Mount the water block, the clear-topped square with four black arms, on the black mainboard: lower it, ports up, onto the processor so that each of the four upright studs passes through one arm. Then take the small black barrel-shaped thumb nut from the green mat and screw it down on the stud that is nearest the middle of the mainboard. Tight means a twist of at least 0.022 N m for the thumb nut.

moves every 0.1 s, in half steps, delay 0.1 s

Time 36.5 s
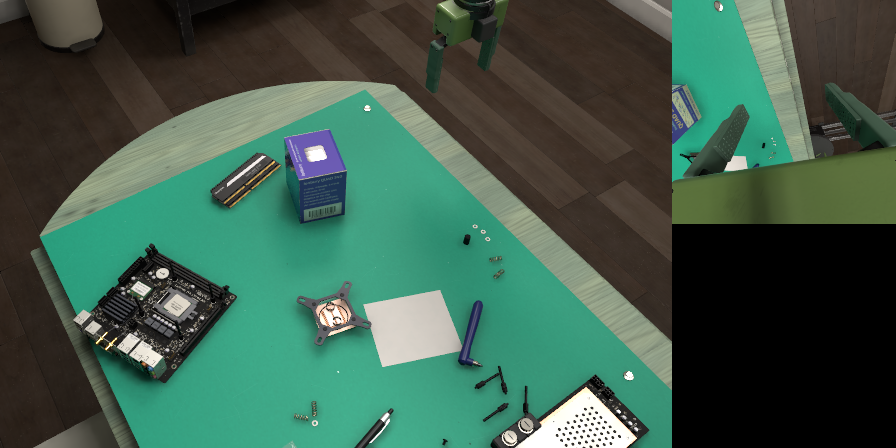C551 R557685479500600500584500554104e606547406

hold
B500499504
B500498516
B500496532
B500494547
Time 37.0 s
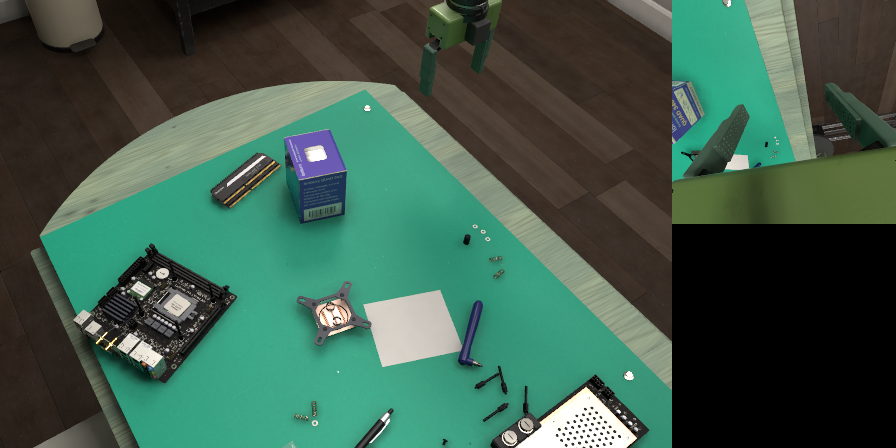C551 R551685475500600500583500556104e604547405

B500492559
B499490568
B498490572
B498490572
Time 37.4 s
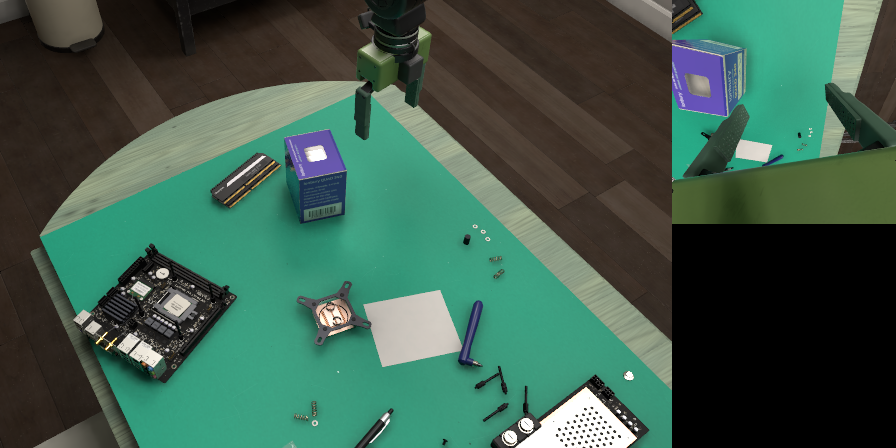C551 R520685448500600500571500570104e587547390

B498491568
B498492560
B498493549
B498495535
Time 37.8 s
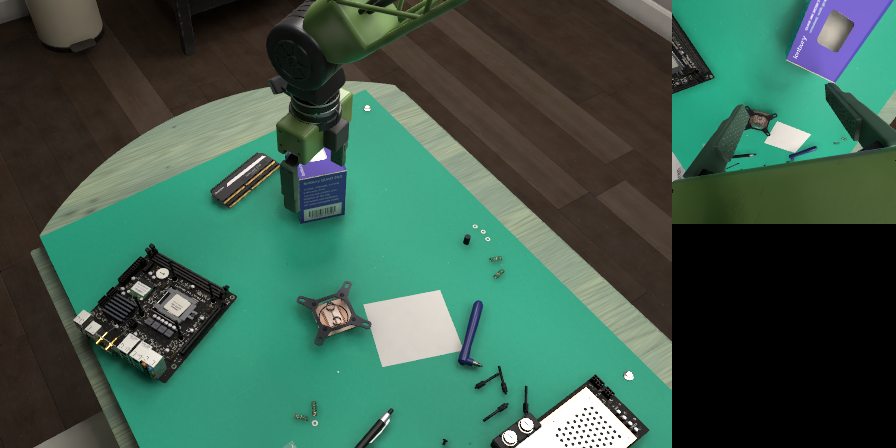C551 R494685412500600500556500583104e570547367

B499498519
hold
hold
hold
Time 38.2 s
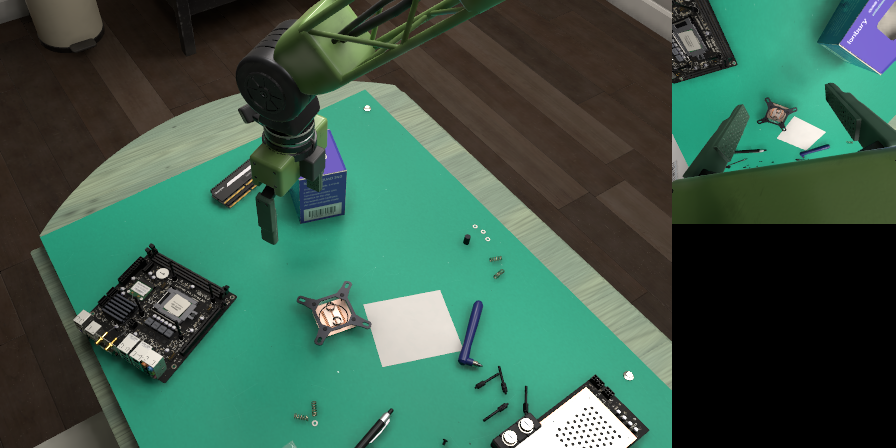C551 R489685402500600500552500585104e565547358

hold
hold
R516502479500514500500
R531506459500528500500
R540508447500536500500
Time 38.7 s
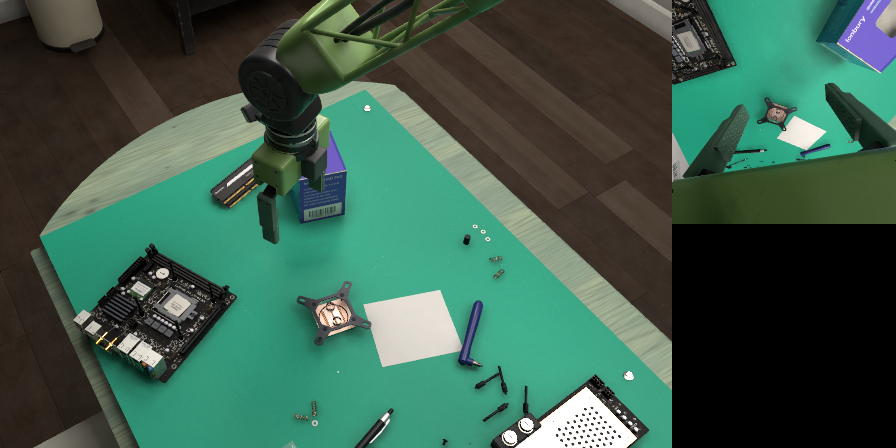C551 R490686401500600500556500583104e566546358

R543518447500538500500
R543526447500538500500
R539530449500538500500
R534542455498540499500
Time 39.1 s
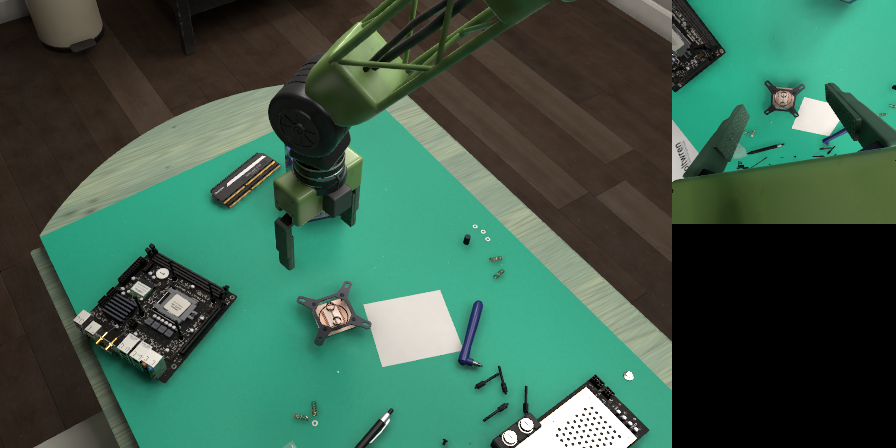C551 R499689390500600500576500565104e568540353

R530552460498538499500
R525556471500530500500
R517556478500522500500
R510546487500512500500
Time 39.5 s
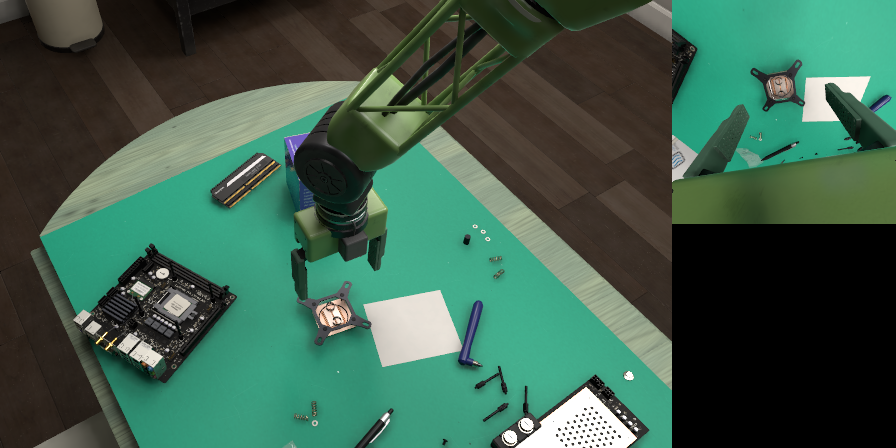C551 R505699382500600500590500543104e565542351

R505532494
R502516497
hold
hold
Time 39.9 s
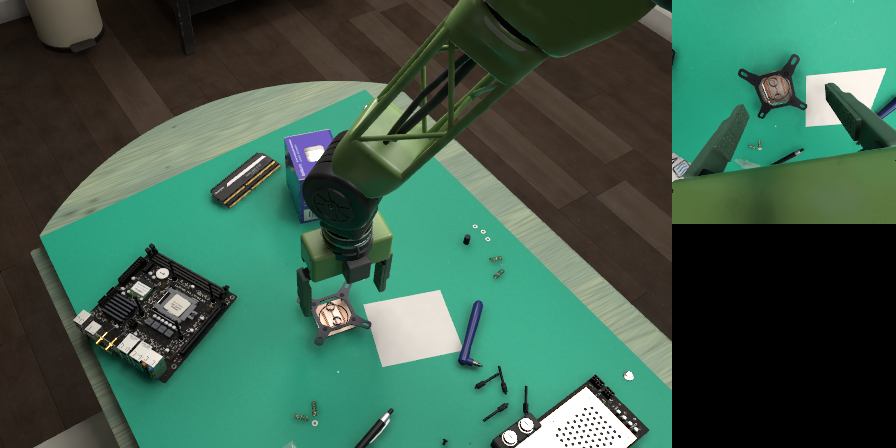C551 R507707380500600500593500538104e562546352

hold
hold
R490512500
R480526497500502500500
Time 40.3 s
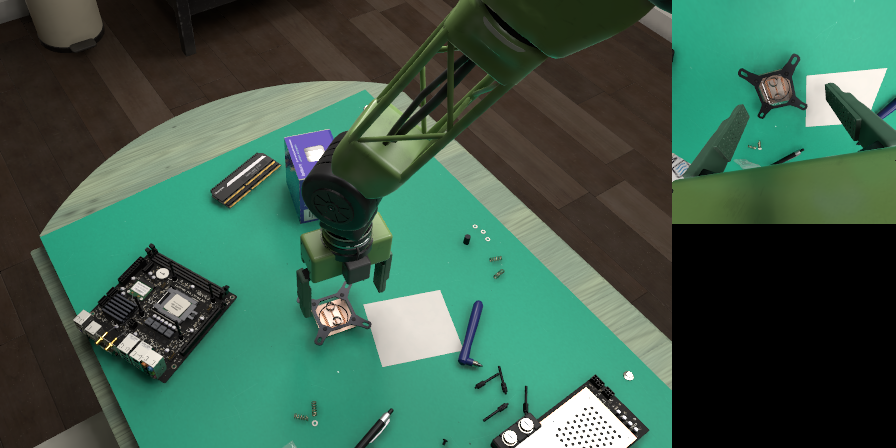C551 R507707380500600500593500538104e562546352

R482532497
R491526498
R497514500
R498506499
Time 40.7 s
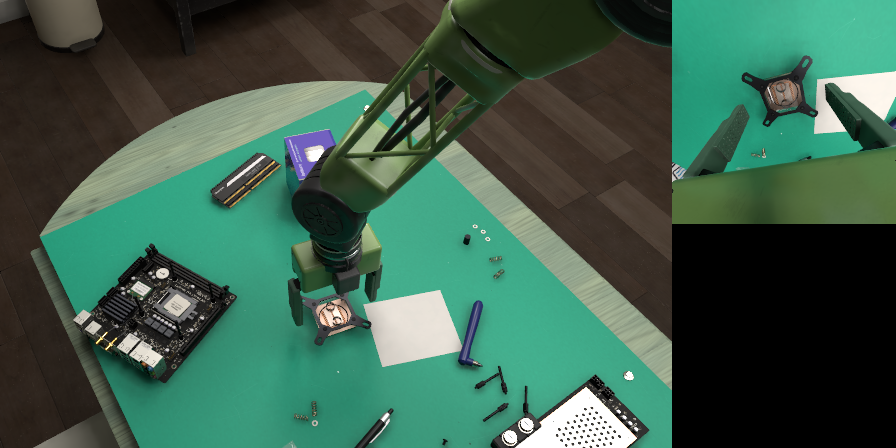C551 R504713379500600500593500537104e559551352

hold
hold
hold
R500514500500502500476
R500526500
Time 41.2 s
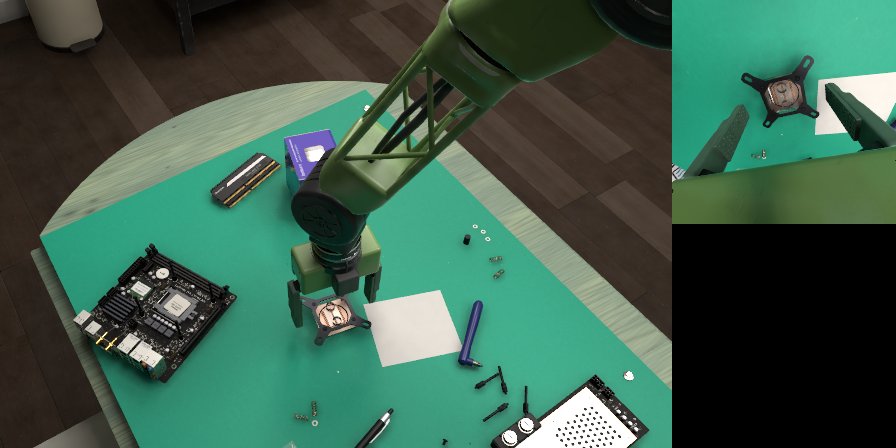C551 R504713379500600500593500537104e559552352

R500530500
R500524500
R500518500
R500512500
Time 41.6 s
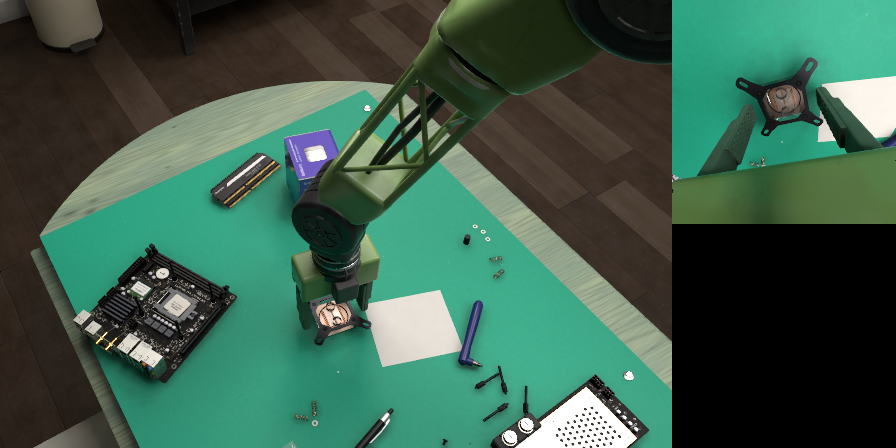C551 R504718379500600500593500536080e556555353

hold
R500502500
R500502500500500500467
hold
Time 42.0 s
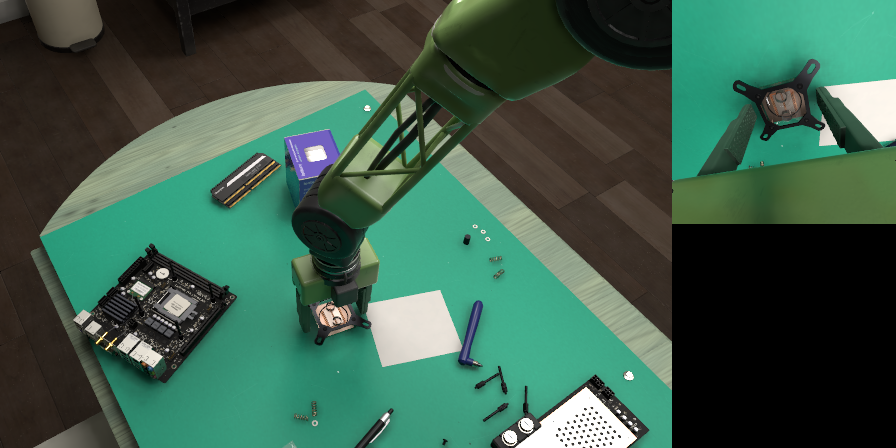C551 R504720379500600500593500536080e556557353

hold
hold
hold
hold
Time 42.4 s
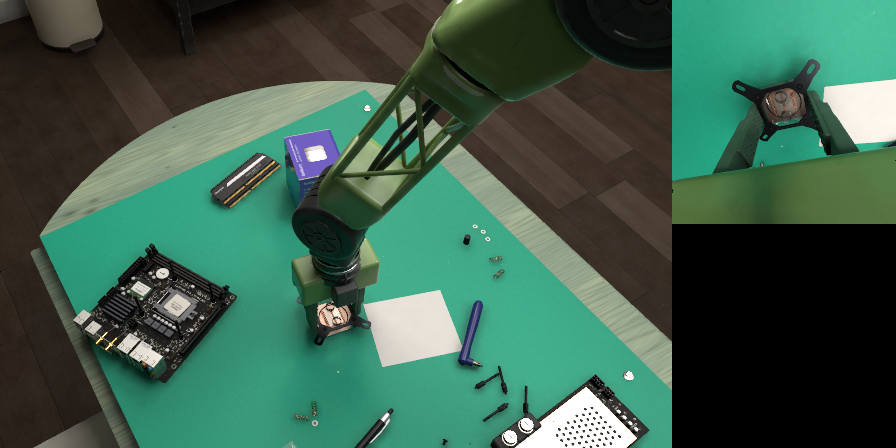C551 R504720379500600500593500536058e556557353

hold
hold
hold
hold
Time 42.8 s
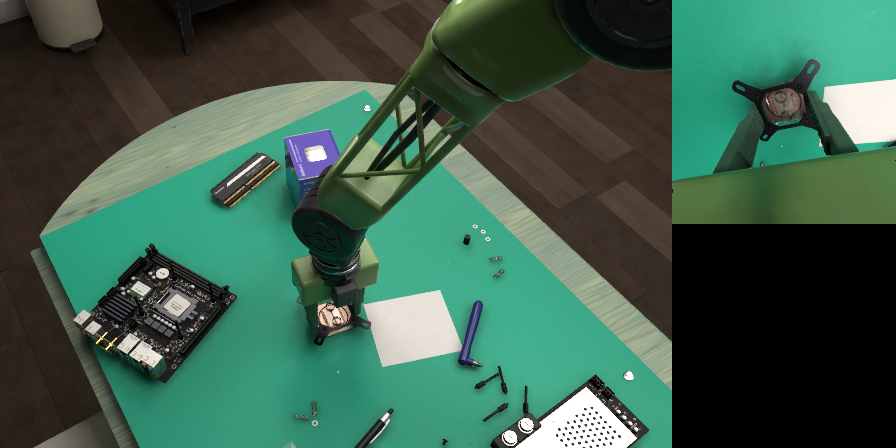C551 R504720379500600500593500536057e556557353

R500474500
R498446499500498500500
R493424500500492500500
R479424502500484500500
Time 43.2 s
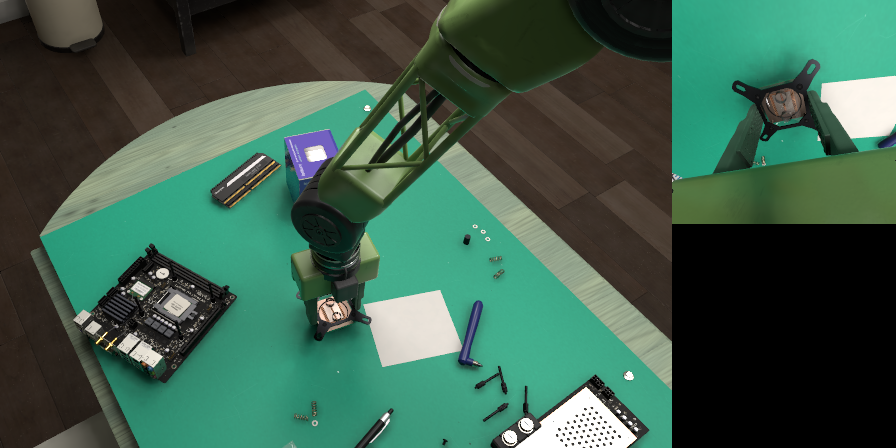C551 R503715379500600500593500537057e558553352

R458438503500478500500
R435458503500474500500
R412482506500470500500
R400494507500466500500
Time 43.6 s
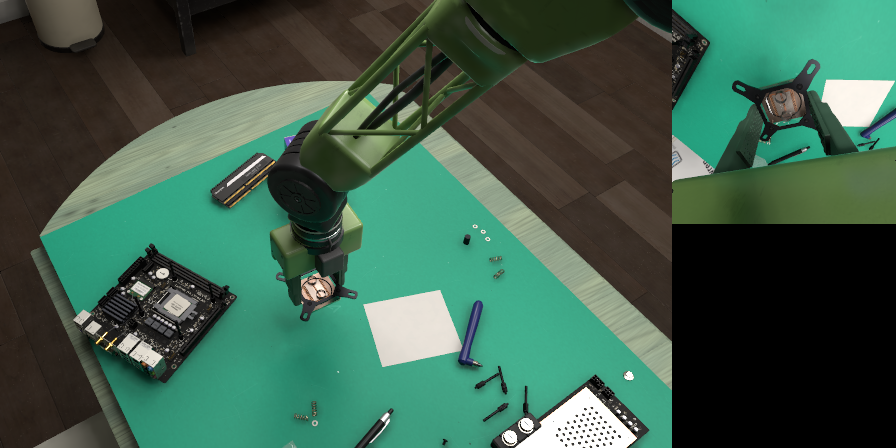C551 R495702379500600500586500550057e560548349

R392500506500464500500
R390500507500464503500
R390500507500466503500
R392500506500466503500
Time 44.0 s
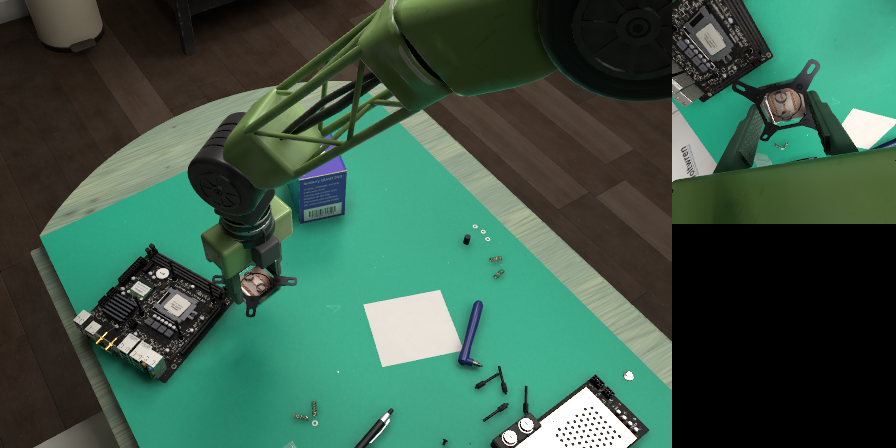C551 R473701381500600500571500571057e551560347

R398502506500468503500
R408502506500474503500
R430514507502486501500
R452528504
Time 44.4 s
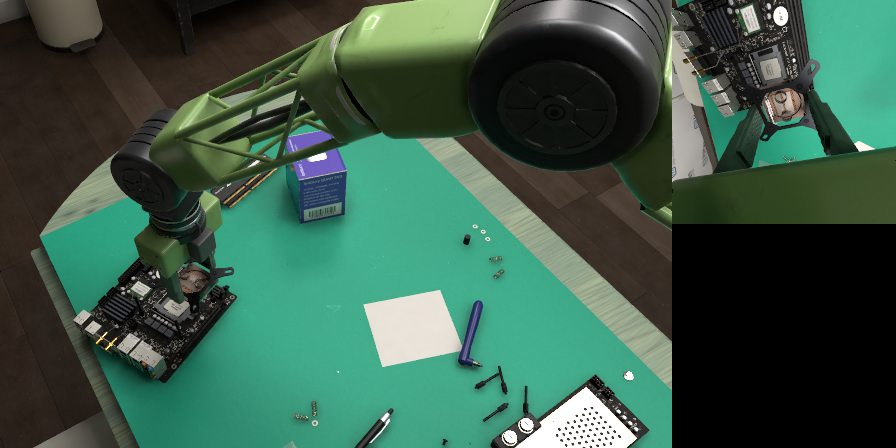C551 R451701382499600500553501585057e542576346

R476536502
R492534501
R500520500
R500506500
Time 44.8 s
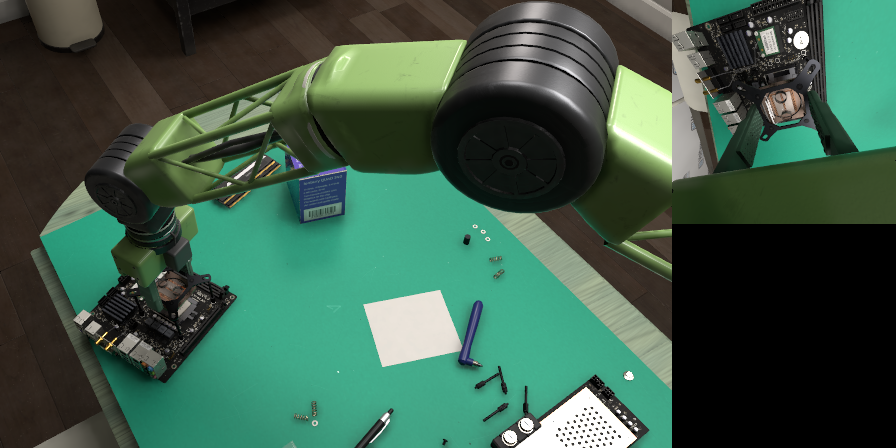C551 R445708382499600500551500586057e538586346

hold
hold
hold
hold
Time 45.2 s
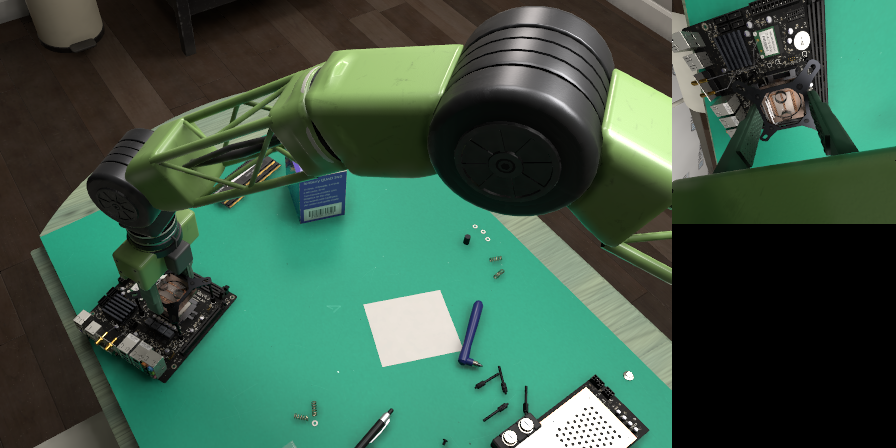C551 R444709382499600500551500586057e538587346

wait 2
R503500500
R504500501
R503502502500504500500
R502502501
R500504500
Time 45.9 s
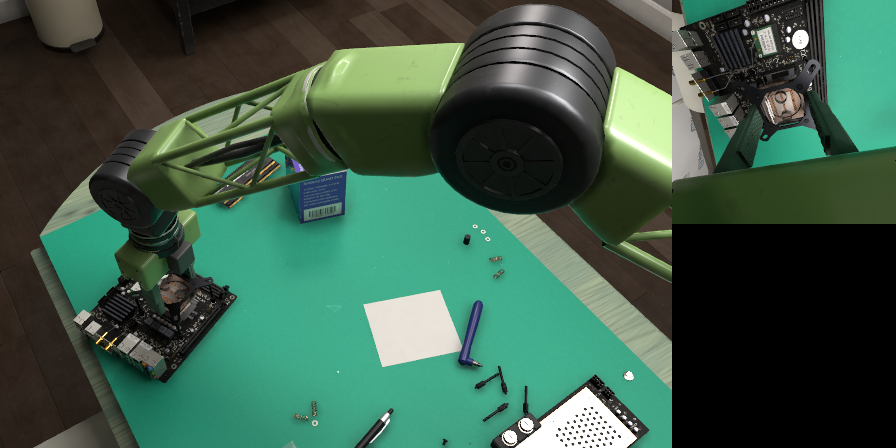C551 R445710382499600500552500585057e538587346

R500502500
R500504500
R500504500
R500504500
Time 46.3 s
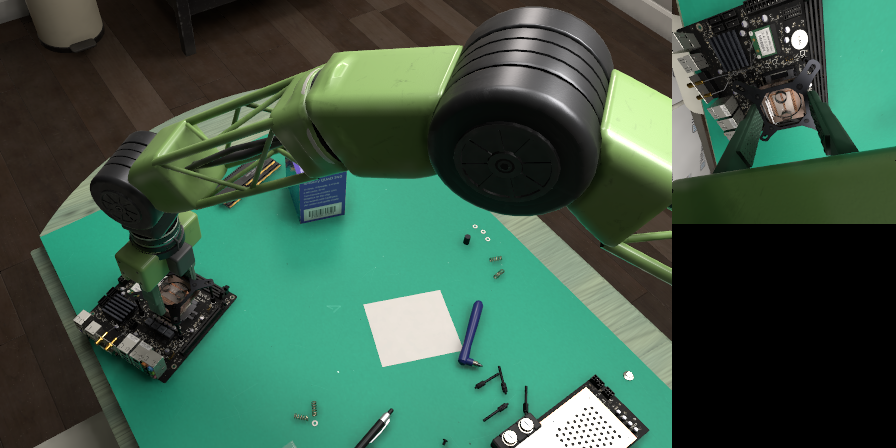C551 R445711382499600500553500585057e538587346

hold
hold
hold
R500508500
R500518500
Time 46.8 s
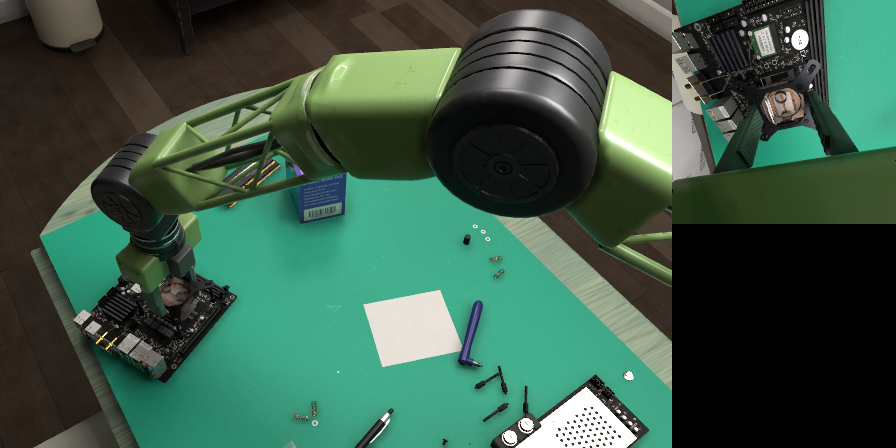C551 R445711382499600500553500585057e537588347

R500522500
R501516498
R500510500
R500510500500500500513
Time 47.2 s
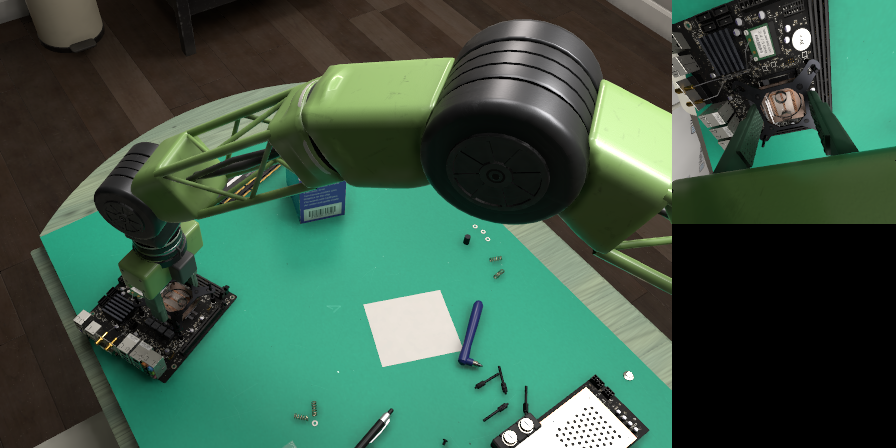C551 R445716382499600500553500585057e537590347

hold
hold
hold
hold
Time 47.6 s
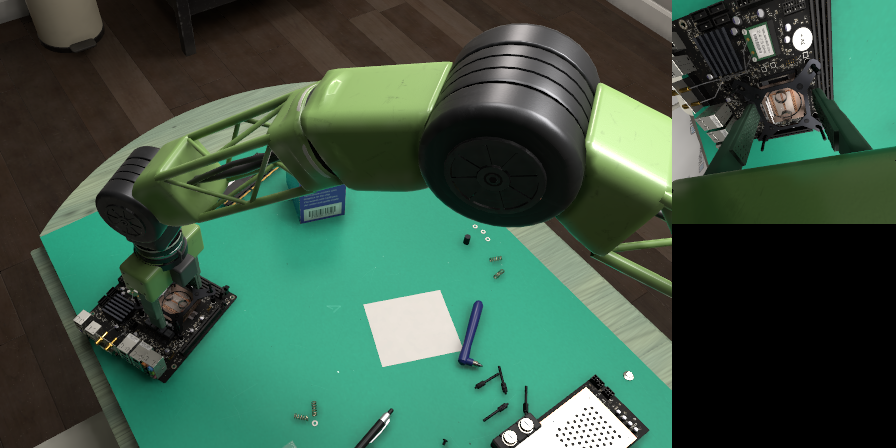C551 R445717382499600500553500585071e536591347

hold
R500474500
R502450501
R506436502
R515446504500498500460
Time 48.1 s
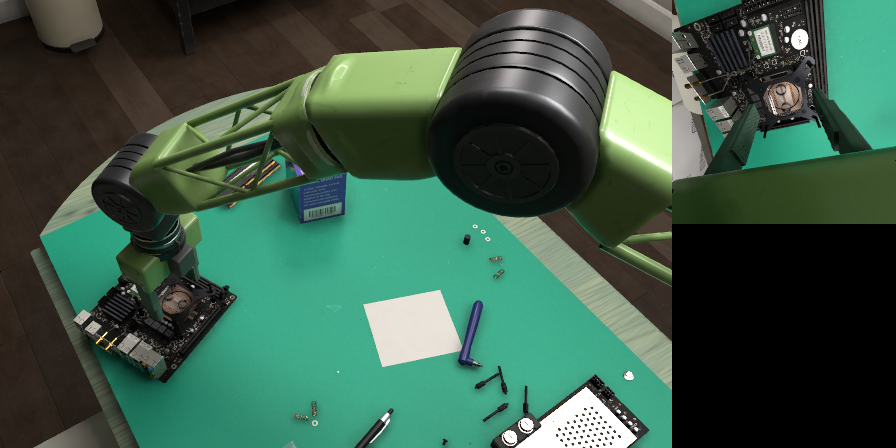C551 R445710382499600500553500585071e538588347

R534462511500492500460
R557476518500484500460
R579492525498476499462
R597498528498470499500
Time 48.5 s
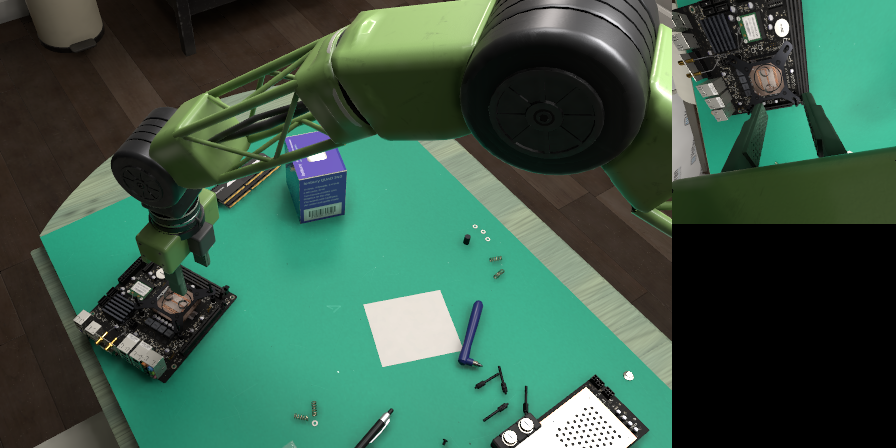C551 R454703385499600500546500589039e542577348

R605498530500468500500
R607500531500468500500
R605500530500468497500
R604500531500468497500
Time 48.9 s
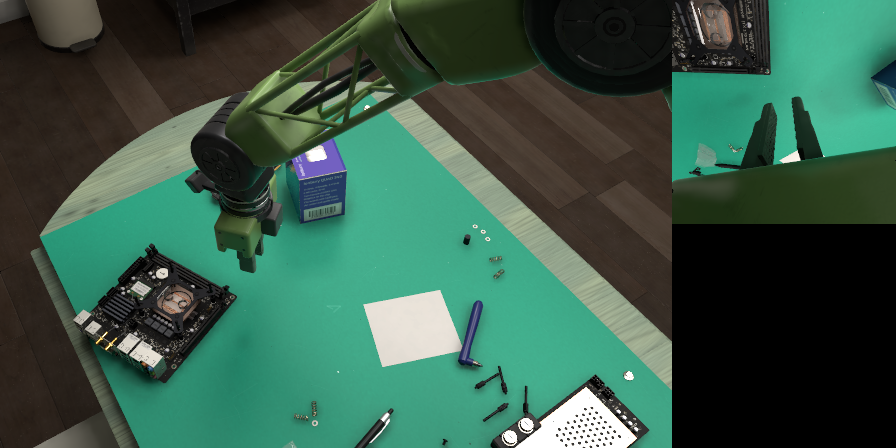C551 R476703392499600500524501597022e552563354

R604498531500468500500
R606498532500470500500
R605500530501470498500
R605502530500468497500
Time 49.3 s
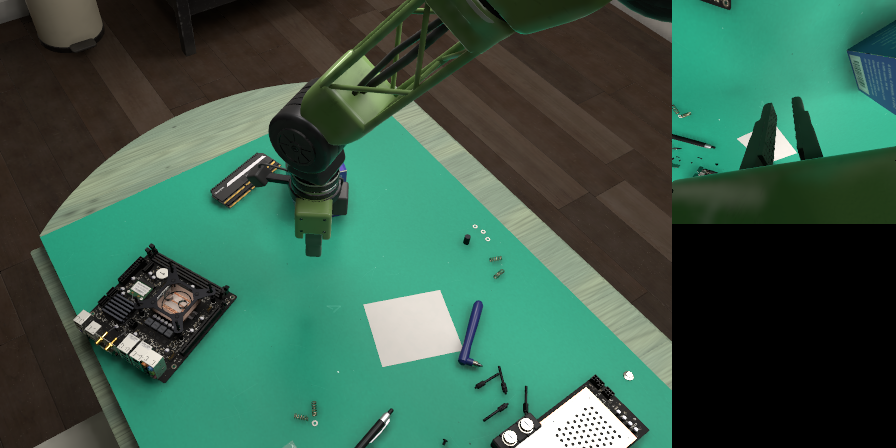C551 R499703399499600500501500600022e563552360

R604498531500468497500
R606500532501468498500
R605500530500468500500
R605500530500468500500
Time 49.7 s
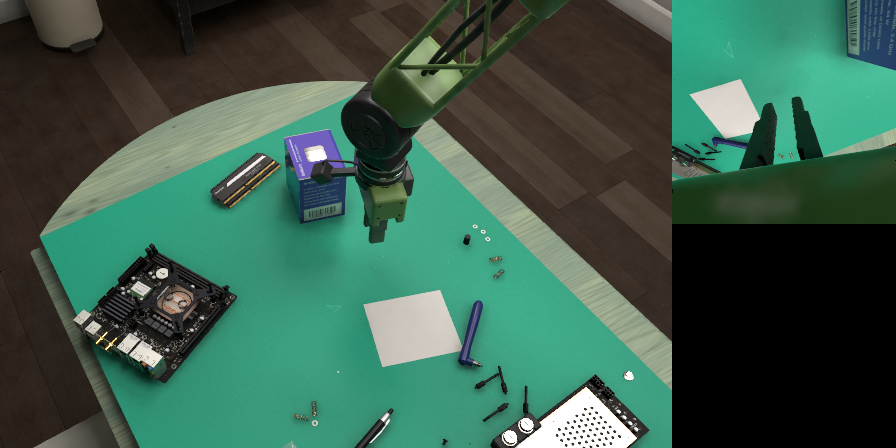C551 R521703405499600500477500597022e573545367

R604500531500468497500
R604500531500470497500
R600502530500470500500
R592506527500472500500
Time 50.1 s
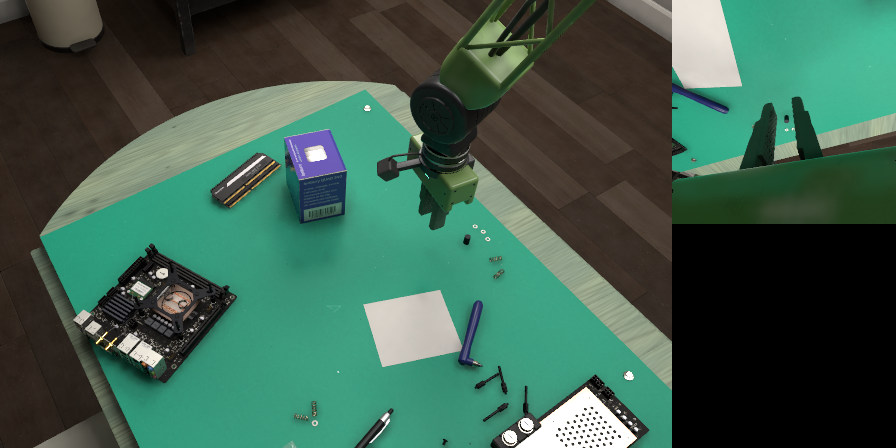C551 R543703412500600500455500589022e584539375

R573522520501480498500
R554540515501490498500
R530554510
R515554504
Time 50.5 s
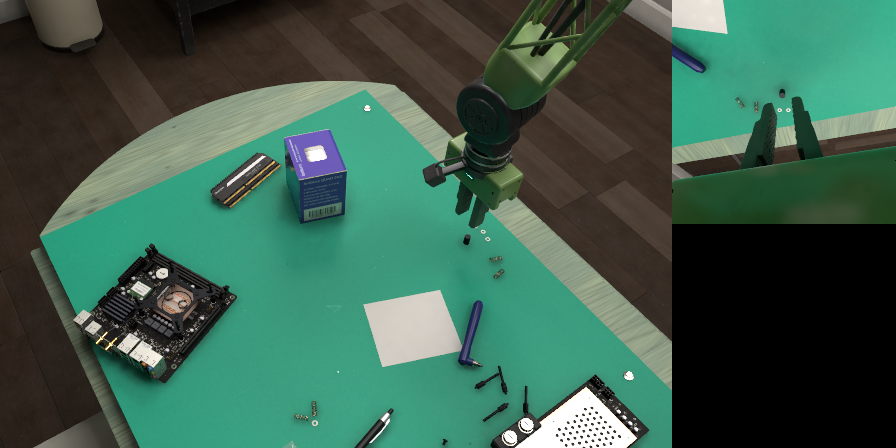C551 R558709417500600500444500583022e591539383

R503546500
R500532500
R500516500
hold
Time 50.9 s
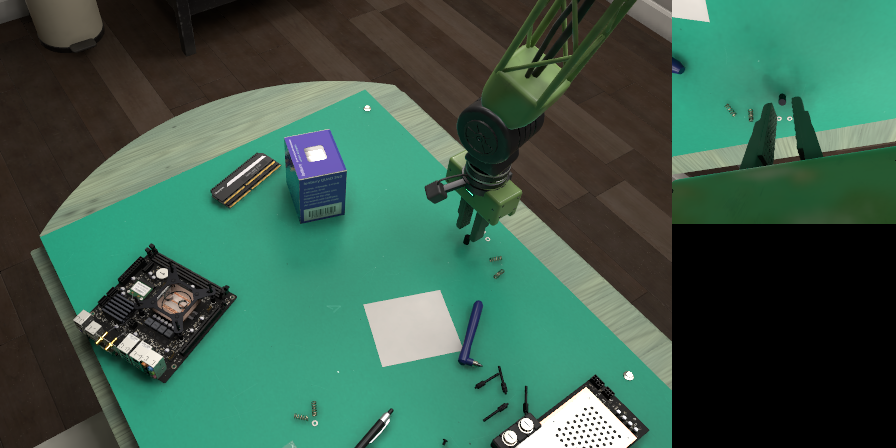C551 R559718417500600500444500583022e588546387

hold
hold
hold
R500508497
R499518494
